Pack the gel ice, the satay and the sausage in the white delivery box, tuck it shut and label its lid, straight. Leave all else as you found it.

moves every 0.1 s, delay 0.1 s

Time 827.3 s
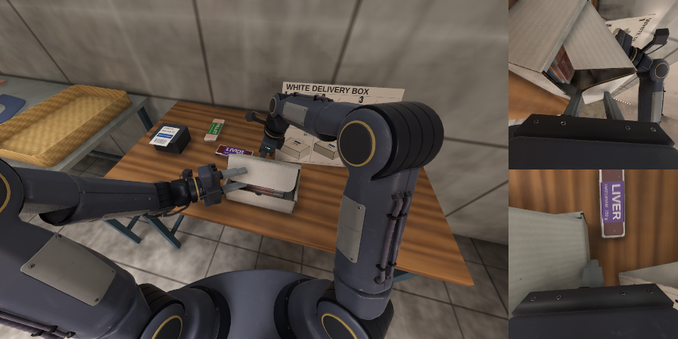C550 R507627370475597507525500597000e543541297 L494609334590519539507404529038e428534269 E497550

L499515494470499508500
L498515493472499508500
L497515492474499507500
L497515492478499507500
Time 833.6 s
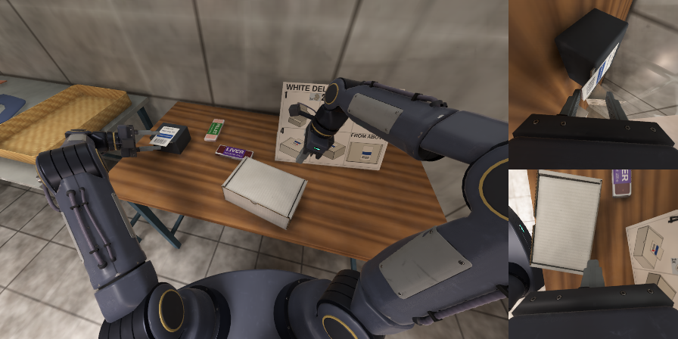C550 R535608349475597506525500597000e566533271 L406622390583535544511414549047e408573311 E497550

L500499499500500500460
L500499499501500500472
hold
L501499499500500500500
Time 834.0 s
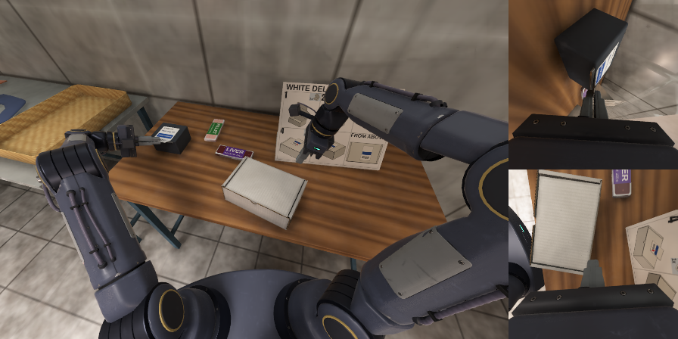C550 R535608349475597506525500597000e566533271 L406622390583535544511413548000e408573311 E497550

hold
hold
L500488499
L500477498
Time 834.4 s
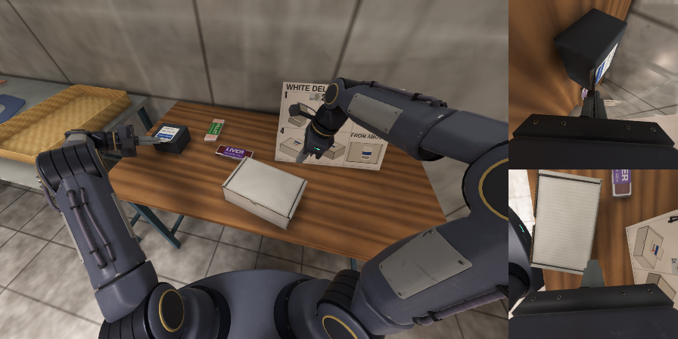C550 R535608349475597506525500597000e566533271 L406622390583535544511413549000e408573311 E497550

L500465498
L501461497
L505453496
L512452492500501500500e512477488
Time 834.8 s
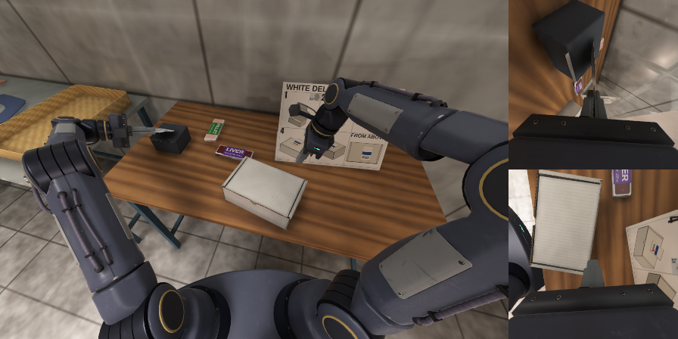C550 R535608349475597506525500597000e566533271 L406608389583535544511413549000e408568308 E497550

L528464484500502500500e520469484
L543481475500503500500
L551494470500504500500
L552499469500505500500
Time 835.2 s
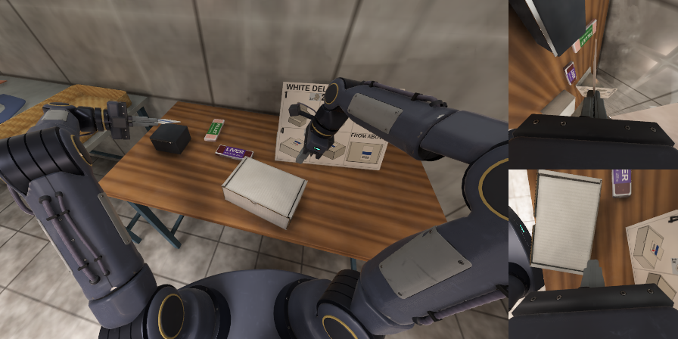C550 R535608349475597506525500597000e566533271 L419596382584535541513413548000e415555300 E497550

L552501470500505500500
L551501470500504500500
L553501469500504500500
L551500470500504500500e513482472
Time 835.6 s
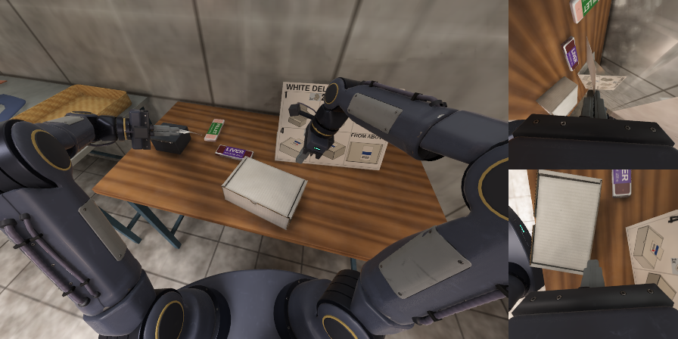C550 R535608349475597506525500597000e566533271 L441597370586535537515413547000e423543288 E497550

L551500470500504501500
L551500470500504501500
L551501470500504500500
L552501469500505500500
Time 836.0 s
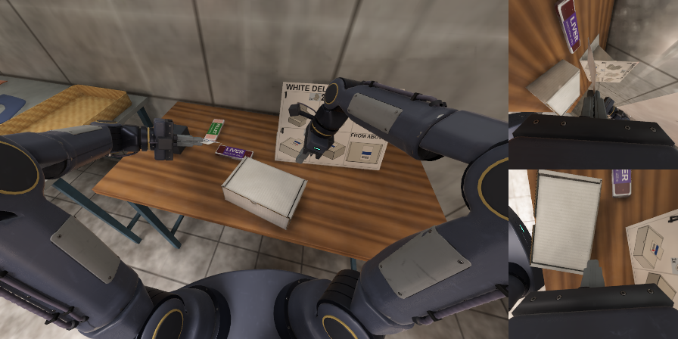C550 R535608349475597506525500597000e566533271 L461597358588535532518413546000e427536275 E497550

L552501469500505500500
L552500469500504500500
L552500469500504500500
L551500470500504500500
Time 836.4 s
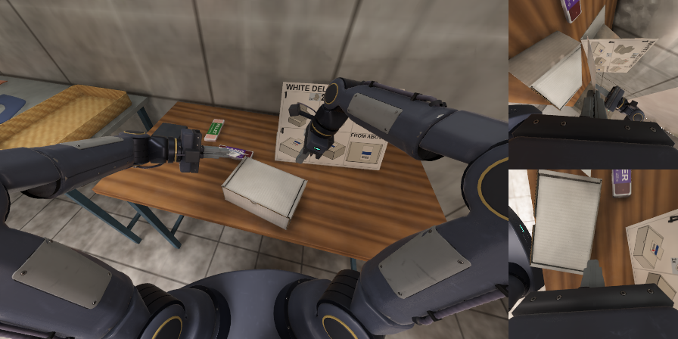C550 R535608349475597506525500597000e566533271 L483598346590535527520413545000e427534266 E497550

L550501471500504500500
L550502470500504500500
L545507472500503500500
R498499499 L536513477500503500500
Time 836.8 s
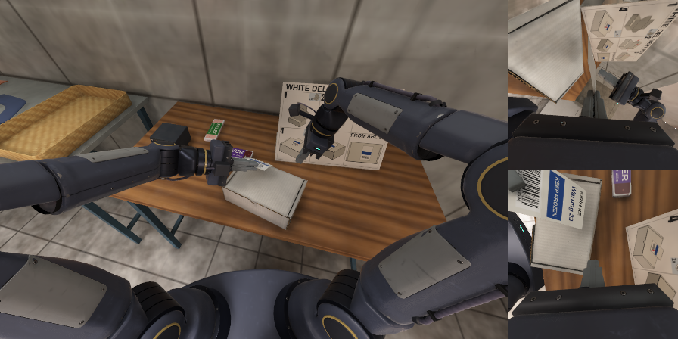C550 R535608349475597506525500597000e566533271 L504599334591535521523413544000e427533262 E497550

R490501497500503500500 L520520487
R480502495500507500500 L508524493
R468504492500511500500 L499522494
R461507491500514500500 L496519492e507501509
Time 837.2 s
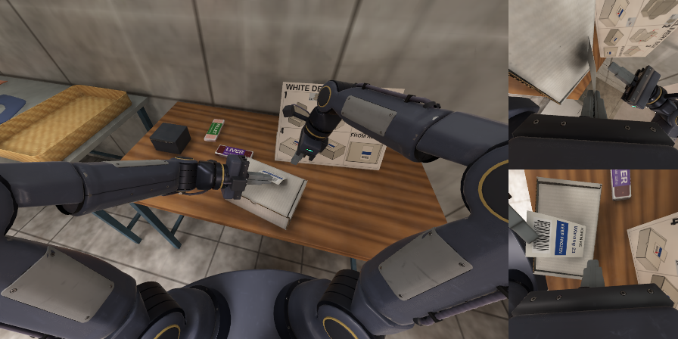C550 R530609348475597508531500595000e565532271 L511607329591535520524413544000e431533266 E497550

R461516491500514500500 L495519491
R470524492501511500500 L496520492
R482526495500506500500 L497520494
R493522497500502500500 L498518495
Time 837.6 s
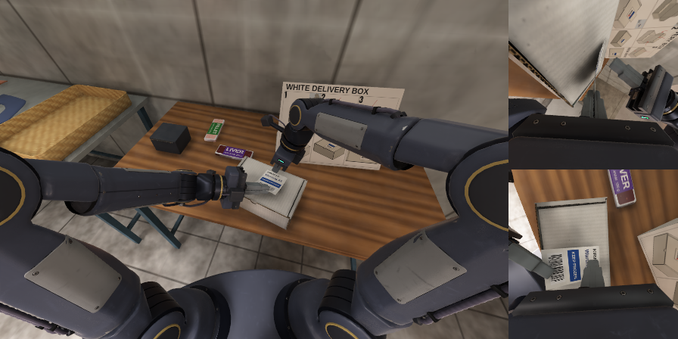C550 R516617345477597512547500588000e561532272 L510615326592535520524413544000e433533270 E497550

R500517499 L499510497
R501514499 L499504498500500500510
R501508499 L500500499500500500509
hold
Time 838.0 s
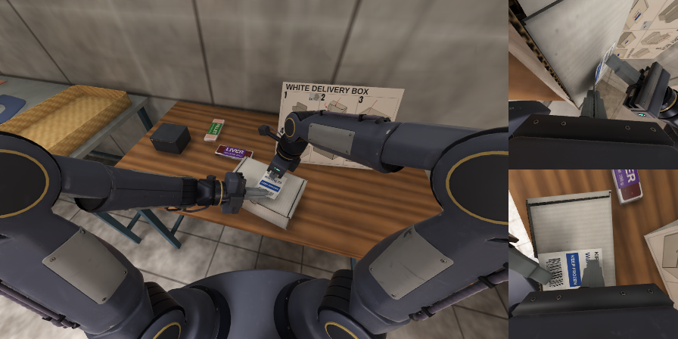C550 R515623345477597512548500588000e558532274 L509619326592535520524413543000e435534274 E497550

hold
hold
hold
hold
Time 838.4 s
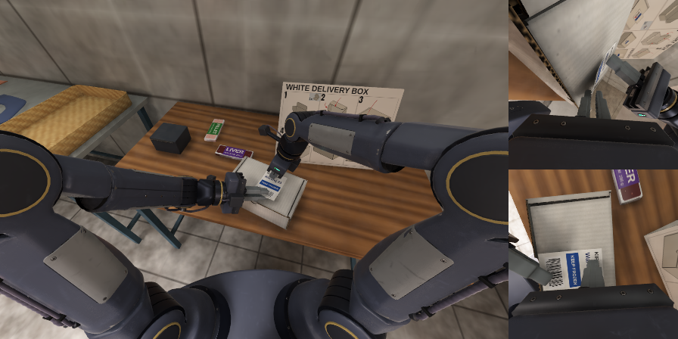C550 R515623345477597513548500588000e558532274 L509619326592535520524413544008e435534275 E497550

hold
hold
hold
hold
